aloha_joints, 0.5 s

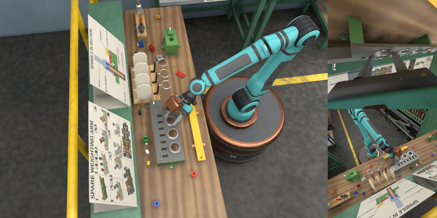R joints 11 -17 132 55 22 -67, 615 -40 894, 79 16 -59, -20 98 0, 52. Camera 975 458 2227, -24 -38 -89, -85 53 0
[0.198, -0.297, 2.311, 0.962, 0.391, -1.167, 0.47]

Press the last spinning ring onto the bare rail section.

[0.198, -0.298, 2.306, 0.957, 0.393, -1.162, 0.58]
